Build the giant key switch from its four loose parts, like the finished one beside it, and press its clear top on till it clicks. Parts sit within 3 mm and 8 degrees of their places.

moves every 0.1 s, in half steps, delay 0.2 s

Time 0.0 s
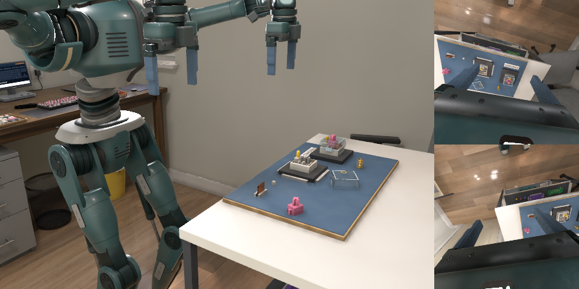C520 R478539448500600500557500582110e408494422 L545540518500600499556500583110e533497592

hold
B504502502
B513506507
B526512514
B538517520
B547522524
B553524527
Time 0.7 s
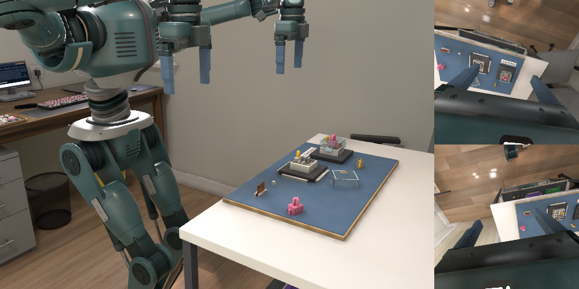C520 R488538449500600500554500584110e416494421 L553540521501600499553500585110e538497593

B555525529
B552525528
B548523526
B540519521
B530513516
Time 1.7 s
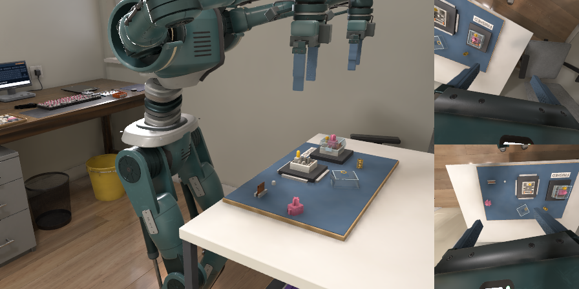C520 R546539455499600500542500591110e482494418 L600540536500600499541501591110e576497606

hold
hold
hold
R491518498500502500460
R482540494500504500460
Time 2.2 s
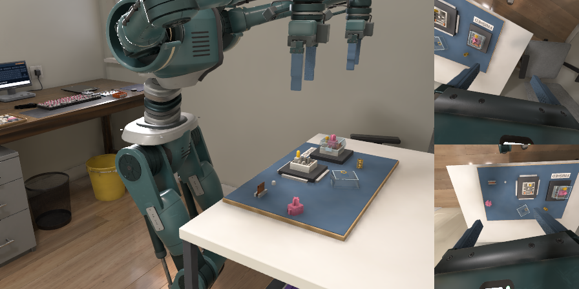C520 R546539455499600500542500591110e481494418 L599540536500600499541500591110e576497606

R467568492500506500460
R458588489499508498460
R451600488500512500460
R451604488500514500465
R453606488500514500500e457536487
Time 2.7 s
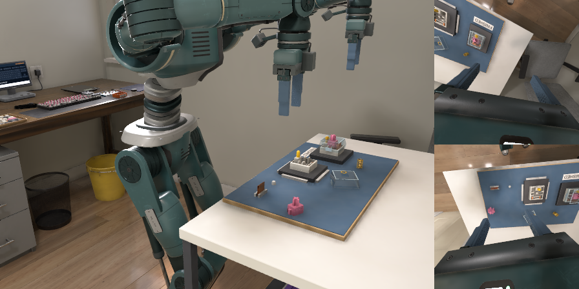C520 R538555453500600500547500589072e475500414 L600540536500600499541500591110e576497606

R458602489499514498500
R465592493499512498500
R476578494500508500500
R486556495
R493536498500502500500
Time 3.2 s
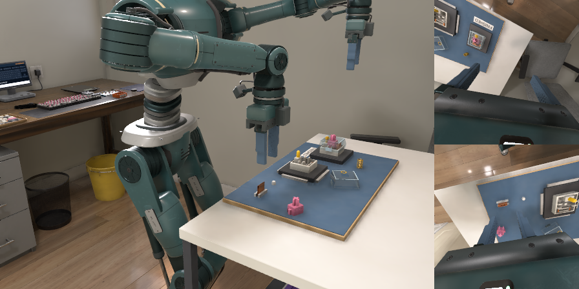C520 R526582451500600500557500582042e465511411 L600540536500600499541500591110e576497606

R498518499
R500506500
hold
hold
R499514498
R497530497500502500500
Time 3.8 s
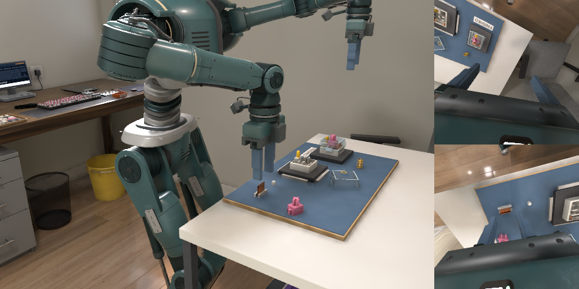C520 R525589450500600500558500581042e464514411 L600540536500600499541500591110e576497606

R497536497
R500532500500500500479
R500518500
R500506500
hold
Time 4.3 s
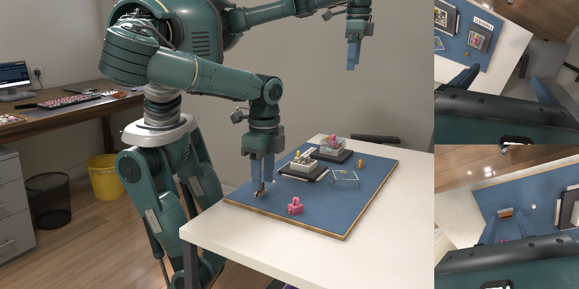C520 R525596450500600500559500581038e465517411 L600540536500600499541500591110e576497606

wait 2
R498498501500500500495
R498484501
R502464501
R513434511e508472500
R529412523e528462505 Le500498500
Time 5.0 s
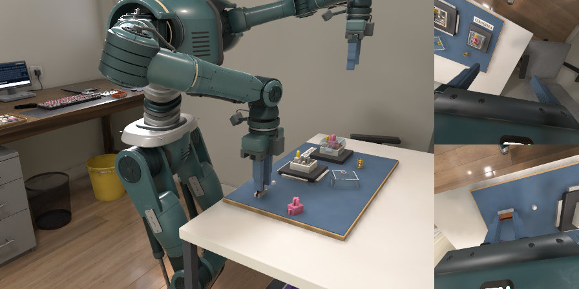C520 R525595450500600500559500581025e464517411 L600540536500600499541500591110e576497606

R560424546e570466514
R586454568e607480527
R600480581e626490545
R600498581e618498553
R594514574e605508559
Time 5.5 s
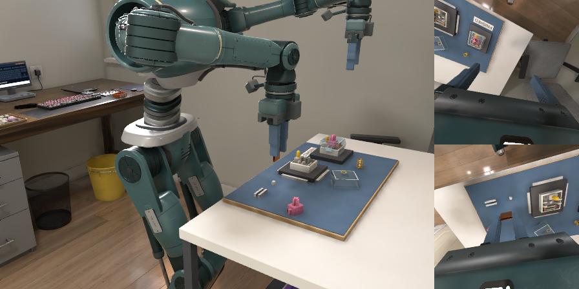C520 R537577459500600500559500581025e478509414 L600540536501600499541500591110e576496606

R581526563
R547544537501500498500
R518550512
R501534498
R499512496
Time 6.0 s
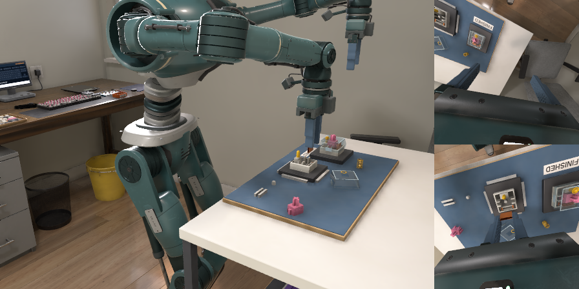C520 R559582477500600500559501581025e504512428 L600540536500600499541500591110e576497606

hold
hold
hold
hold
hold
R498500501
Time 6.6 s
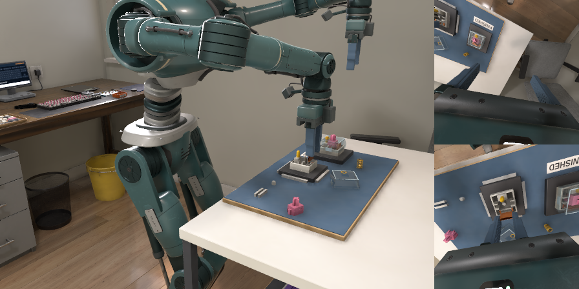C520 R559587476500600500559500581025e504514428 L600540536500600499541500591110e576497606

hold
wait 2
R500504500
R502508499501500502500
R502510499
R502510499501500502500
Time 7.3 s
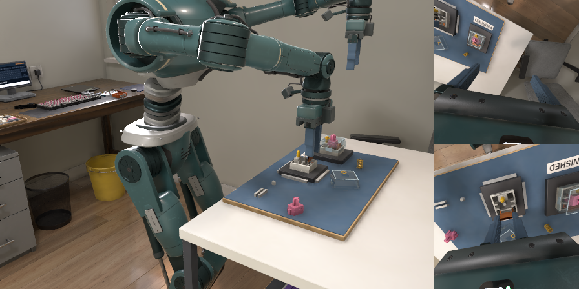C520 R559587477500600500559500581025e503515428 L600540536500600499541500591110e576497606

R500510500
R500510500
R500510500
R500510500
R500512500
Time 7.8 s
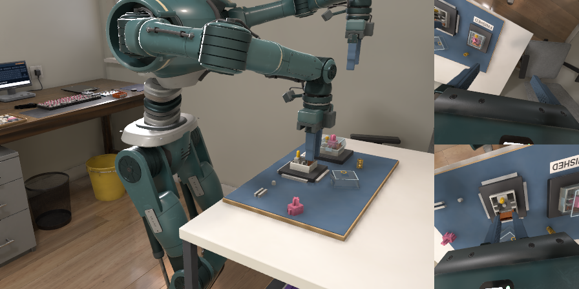C520 R559590476499600500559500581025e504516429 L600540536500600499541500591110e576497606

R500512500
R500508500
hold
hold
R500502500500500500510
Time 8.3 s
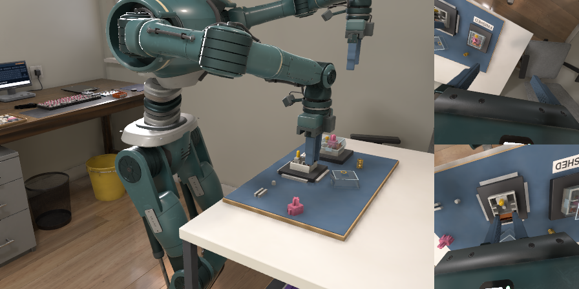C520 R559592476499600500559500581025e504517429 L600540536500600499541500591110e576497606

hold
hold
hold
R500484500
R500456500
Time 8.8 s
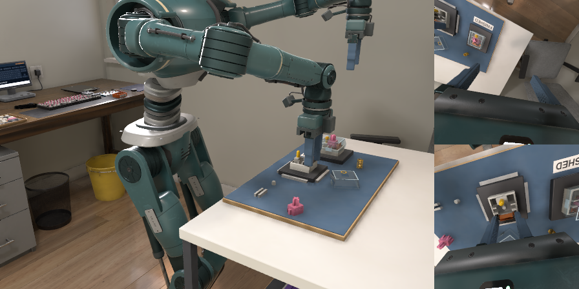C520 R559593476499600500559500581035e504518429 L600540536500600499541500591110e576497606

R524444506500500500497
R569454517
R602474527
R616492531
R609510529499500498500
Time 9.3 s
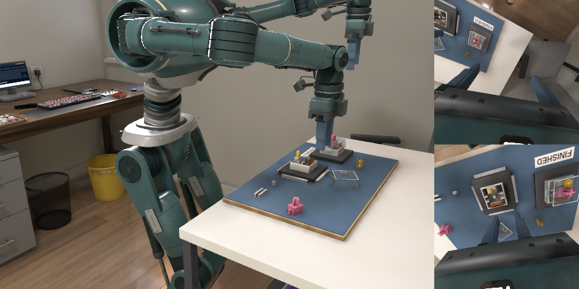C520 R569582479499600500559500581032e508514432 L599540536501600499541500591110e576497606

R591528523
R564538514
R533540508
R513530501
hold
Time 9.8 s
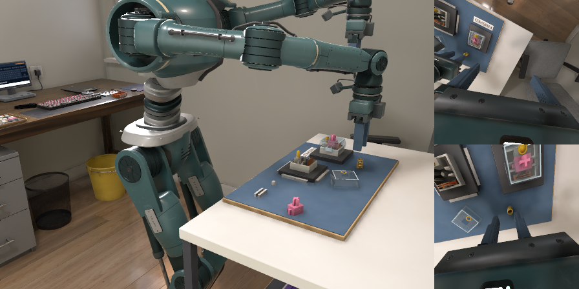C520 R592587485499600500559500581032e524518454 L600540536500600499541500591110e576497606

hold
R500502500
hold
R501508502
R503518503
R505526503
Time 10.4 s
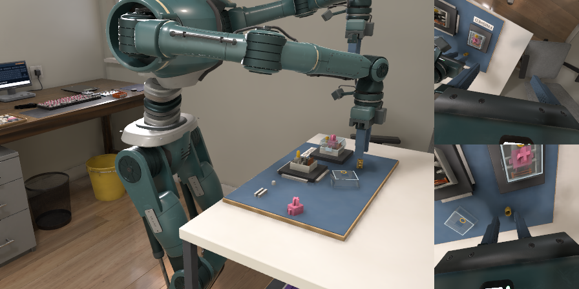C520 R593590485500600500559500581032e525521457 L600540536500600499541500591110e576497606

R502526501
R501516502500500500478
R500508500
R500502500
hold
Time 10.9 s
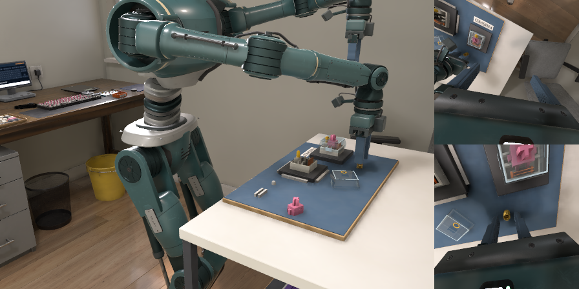C520 R593596486500600500559500581029e525524459 L600540536500600499541500591110e576497606

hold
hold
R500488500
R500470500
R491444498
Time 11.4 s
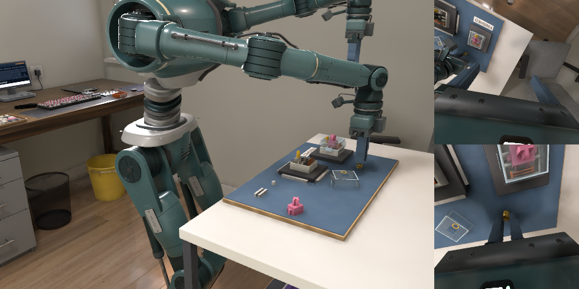C520 R593596486500600500559500581014e525524459 L600540536500600499541500591110e576497606

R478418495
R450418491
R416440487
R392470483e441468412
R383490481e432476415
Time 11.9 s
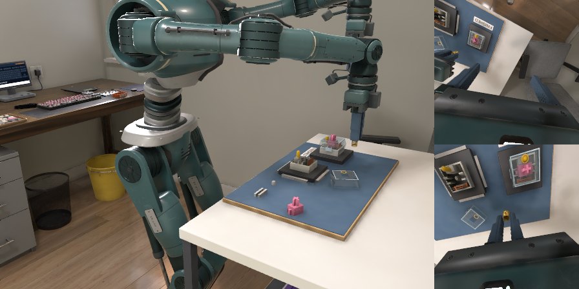C520 R586578484500600500559500581015e522515450 L600540536500600499541501591110e576497606

R388508482
R398522484
R427538489
R465554495
R494548500
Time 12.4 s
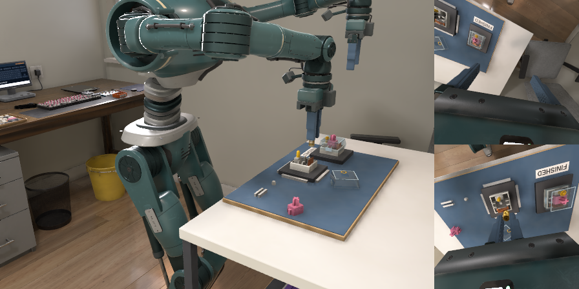C520 R557579480500600500559500581014e505510429 L600540536500600499541500591110e576497606

R502524499
R500506500
hold
hold
R500502500
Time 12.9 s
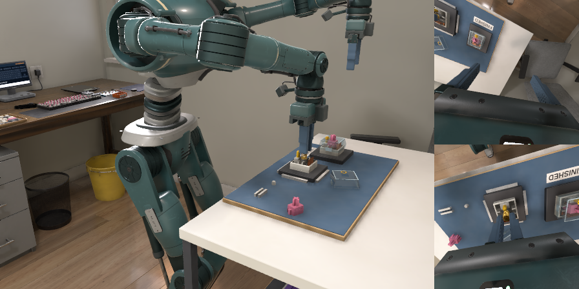C520 R555586479499600500559500581014e503514428 L600540536500600499541500591110e576497606

R500506500
R500508500
R500510500501498502500
R500510500
R500510500
R500510500
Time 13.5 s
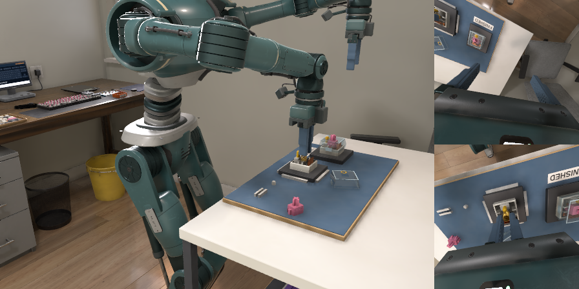C520 R555588479499600500558500581014e503515428 L600540536500600499541500591110e576497606

R500510500
R500510500
R500510500
hold
R500502500
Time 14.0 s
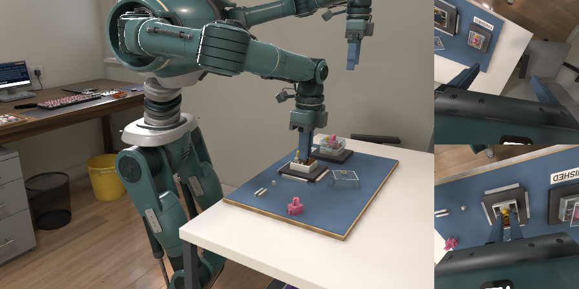C520 R555591479499600500558500581014e504517428 L600540536500600499541500591110e576497606

hold
hold
R500500500500500500510
R500500500500500500509
hold
hold
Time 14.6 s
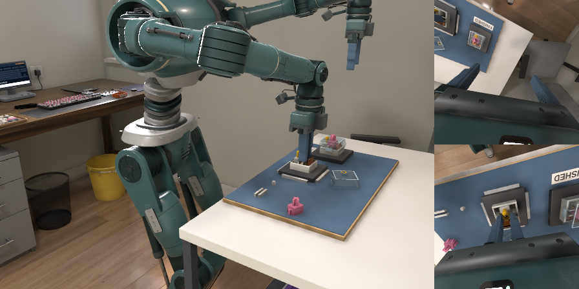C520 R555591479499600500558500581020e504517428 L600540536500600499541500591110e576497606

R500488500
R500464500
R493450475500506500509
R478456431500514500500
R468474397499522498500
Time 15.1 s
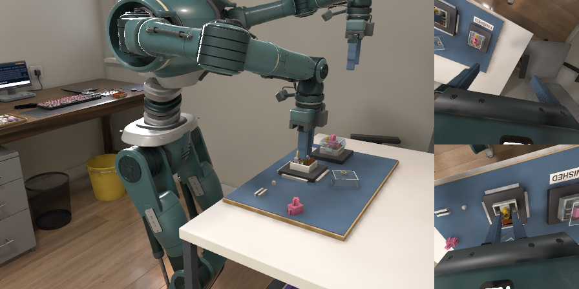C520 R555588479499600501558500581023e503515428 L600540536500600499541500591110e576497606

R464488381499526498500e412488449 Le499500498
R462498380500528500500e414492459
R462502380500530500500
R466508387498528501500
R469518401498524501500
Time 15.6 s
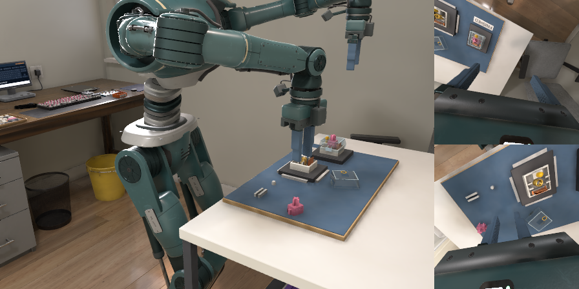C520 R547581453500600501573500568032e483511416 L600540536500600499541500591110e576496606

R477526428500516500500
R487530458500510500500
R495524481
R499512496
hold
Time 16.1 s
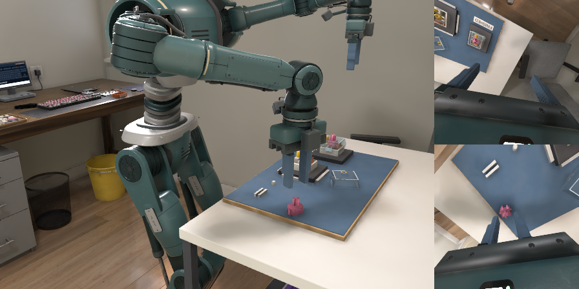C520 R540587431500600501585500553032e469514412 L600540536500600499541500591110e576496606

hold
hold
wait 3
R502500501
hold
R500500500
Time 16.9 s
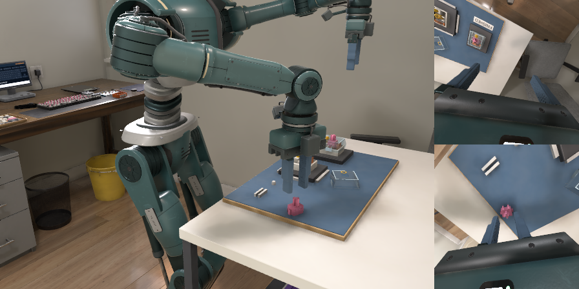C520 R539588430500600500585500553032e469514412 L600540536500600499541500591110e576496606

hold
R500502500
R499512498
R499524496
R499532496
R499536498500500500477
R500522500
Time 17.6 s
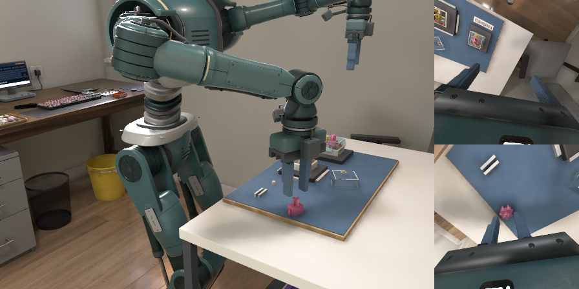C520 R539591430500600500585500553032e469515412 L600540536500600499541500591110e576496606

R500508500
hold
hold
hold
R500498500
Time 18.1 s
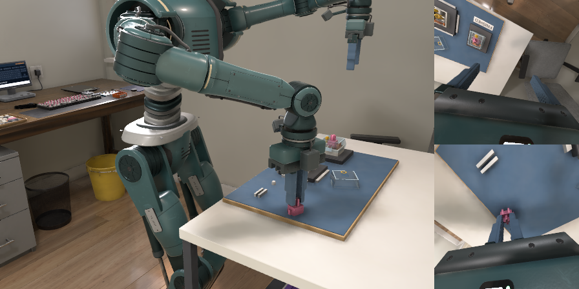C520 R539595430500600500585500553013e470517412 L600540536500600499541500591110e576496606

R500484500
R500468500500506500500
R502448506500528500500
R504432515500554500500e500472500 Le498500501
R510436528500572500500e509470502
R513448540500582500500 Le501506498
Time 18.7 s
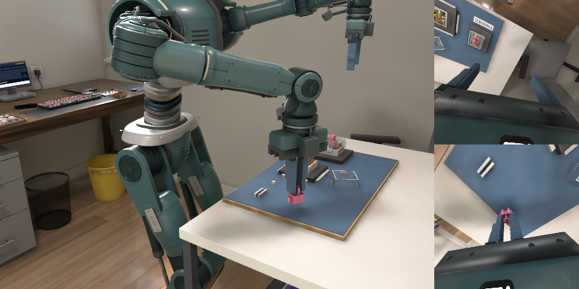C520 R540587431500600500592500540013e469515412 L600540536500600499541500591110e576496606

R515464550500588500500
R517478556500590500500
R517490557502592499500
R517498557502592499500
R517500557502592499500e539490514
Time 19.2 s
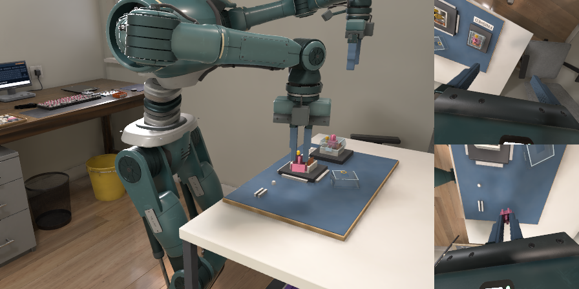C520 R544576443500600499593500463013e475510413 L600540536500600499541500591110e576497606

R517500557500594500500e541492516
R517500557500594500500e542494518
R517502557500592500500
R518502559502592499500
R518500561502590499500
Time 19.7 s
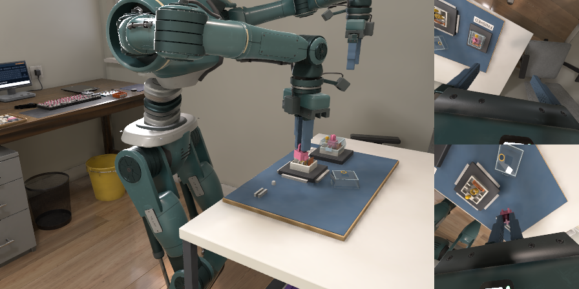C520 R548576458499600500532500405013e486508417 L600540536501600499541500591110e576497606

R519502563500586500500
R519506565500580500500
R517514557502566499500
R513522542502548499500
R506522523500526500500
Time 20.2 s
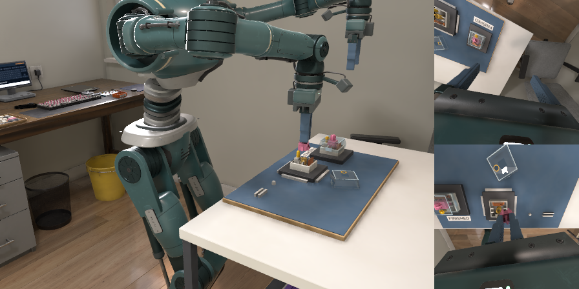C520 R553577475499600500456500410013e498509424 L600540536500600499541500591110e576497606

R502518508
R500510500
hold
hold
hold
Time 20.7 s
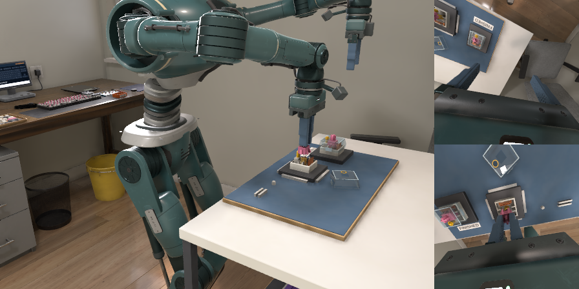C520 R555581480499600500441500419013e503511427 L600540536500600499541500591110e576497606

R500500500
R502504499
R502508499
R502510499
R502510499
R500510500
R500510500
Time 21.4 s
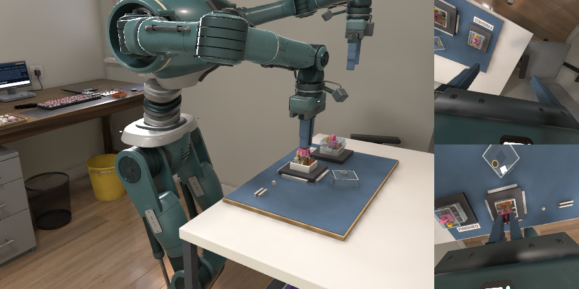C520 R555583480499600500442500419013e503512428 L600540536500600499541500591110e576497606

R500510500
R500510500
R500510500
R500510500
R500510500
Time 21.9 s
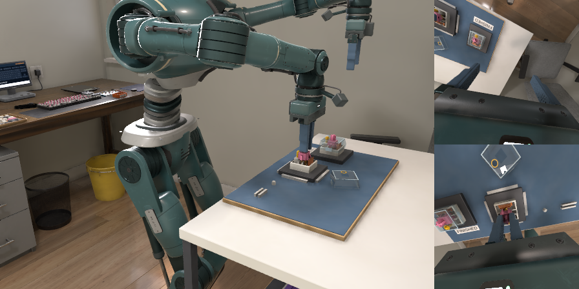C520 R555586480499600500442500419013e503514428 L600540536500600499541500591110e576497606

R500510500
hold
R500502500
hold
hold
R500502500498500501513
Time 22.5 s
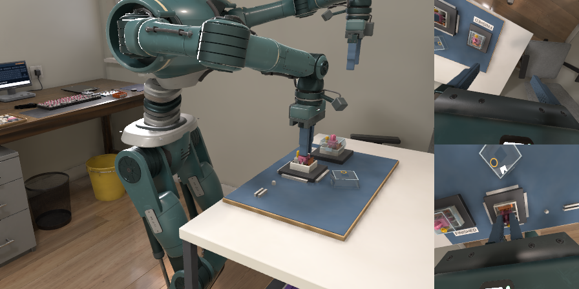C520 R555588479499600500442500419013e503515428 L600540536500600499541500591110e576497606

hold
hold
hold
R500490500
R500472500e498480499
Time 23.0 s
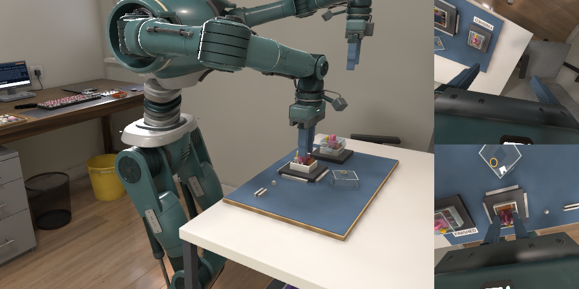C520 R555588479499600499442499419026e504515428 L600540536500600499541500591110e576497606

R511462489502494499540e498474499
R532464467502480499540
R553476449500466500540
R561490440500458500535
R561504440500456500500
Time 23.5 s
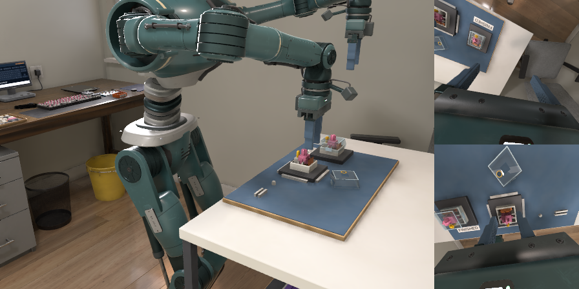C520 R560581475499600500450500413045e503511428 L600540536501600499541500591110e576497606

R556518446499458498500
R543532460499464498500
R526542474499474498500
R511538489499486498500
R503526497
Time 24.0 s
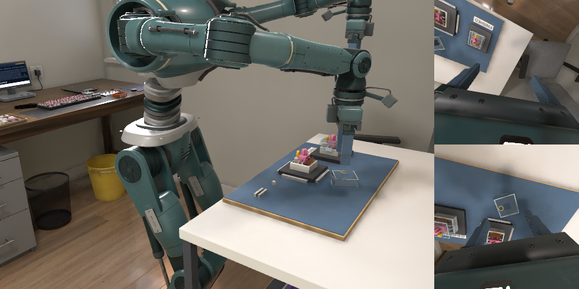C520 R574585461499600500484500401075e506514431 L600540536500600499541500591110e576497606

R500514500
hold
hold
hold
R502512501
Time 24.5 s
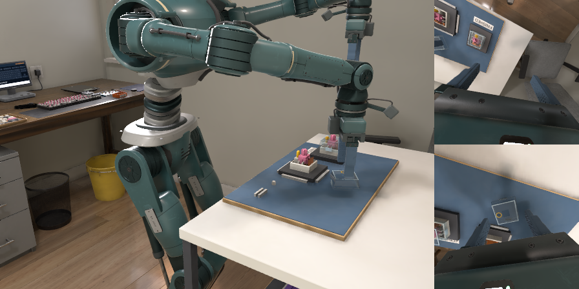C520 R574590460500600500488500401075e507517431 L600540536500600499541500591110e576497606

R505524503500498500500
R505538503
R502542501
R498536501
R499524498500500500460
R500512500500500500460
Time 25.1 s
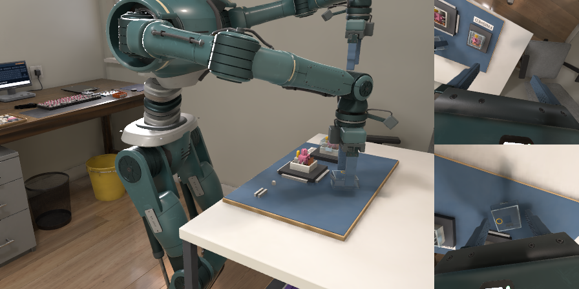C520 R575597461500600500489500401075e508521433 L600540536500600499541500591110e576497606

R500502500500500500460
R500500500500500500460
R500500500500500500490
R500500500500500500490
R500496500500500500490
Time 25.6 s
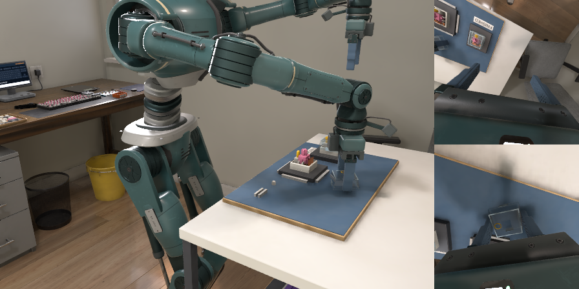C520 R575600461500600500489500401058e509523433 L600540536500600499541500591110e576497606

R500480500
R500458500500498500500
R497438503500480500500
R490430509500460500500
R478432520500446500500
R468442529500440500500
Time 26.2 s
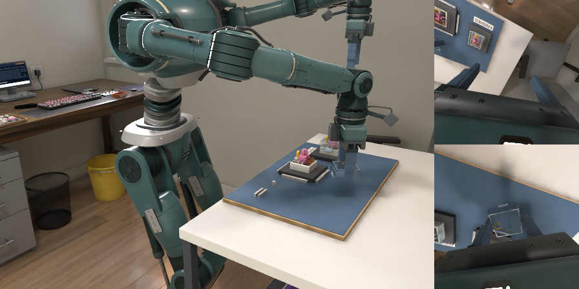C520 R575592461500600500495500400057e508519432 L600540536500600499541500591110e576497606

R460460537498436501500
R454478543499434502500
R448492547501436502500e492488494
R447502549501438502500
R450514546501448502500
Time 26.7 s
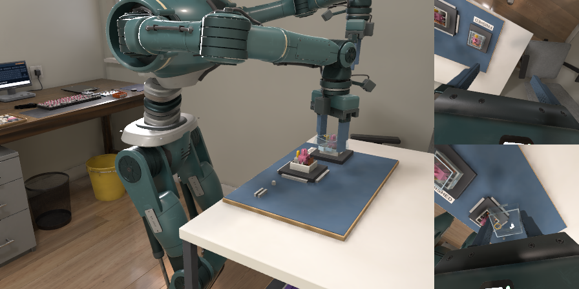C520 R566579469500600499549499413057e504512428 L600540536500600499541500591110e576497606

R458526538500460500500
R475540521500478500500
R491544506
R501530502502500501500
hold
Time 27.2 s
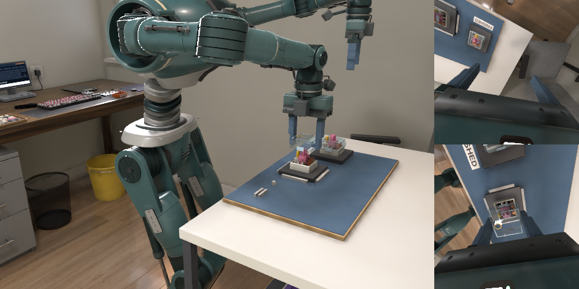C520 R554584480500600499581500441057e503513427 L600540536500600499541500591110e576497606

R500500500500500500500
hold
hold
hold
R500502500
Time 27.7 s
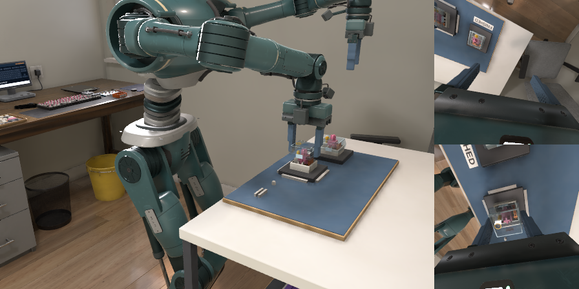C520 R554588480499600500581501441057e503515428 L600540536500600499541500591110e576497606

R500506500
R500510500
R502512499
R502510499501498498500
R500510500
R500510500500500500500
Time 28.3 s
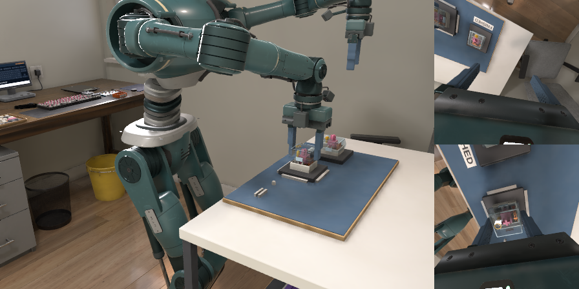C520 R554590480499600500581501442057e503516428 L600540536500600499541500591110e576497606

R500512500
R500512500
R500512500
R500508500
hold
